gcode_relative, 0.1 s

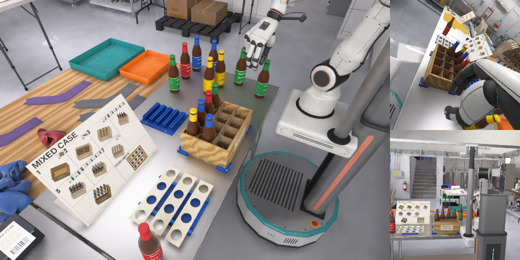R 365 8 276, 2 2 -100, 31 95 3, 40, tips 21 36 176, 34 97 178, 9 97 178, -14 57 94, -30 56 84. Base. Camera 137 1034 859, 34 -61 -71, -88 -48 0

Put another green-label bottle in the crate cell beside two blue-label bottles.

G91 G1 X-3.0 Y-23.4 Z-0.4 A0.0 B-0.1 C1.5 S39.9
